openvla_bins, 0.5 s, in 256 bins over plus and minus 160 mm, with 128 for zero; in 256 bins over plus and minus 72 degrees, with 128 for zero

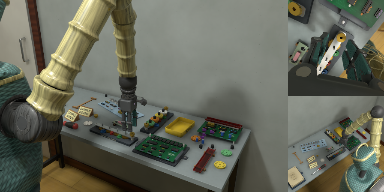R -70 141 1316, 1 92 39, -36 37 -86, 44. Base. Camera 715, 0 -93 -38

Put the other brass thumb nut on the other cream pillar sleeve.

75 100 184 127 94 113 100 128 128 128
